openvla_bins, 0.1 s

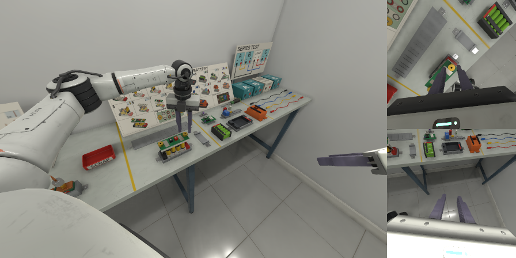R 423 97 401, -12 27 96, 98 -14 16, 36. L -41 1 605, 0 77 64, 99 9 -11, 34. Base. Head 27 40. Camera 514, 0 -77 -64

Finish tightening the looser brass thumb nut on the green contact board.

128 128 128 128 128 128 71 129 131 131 128 126 126 69 128 128 128 128 128
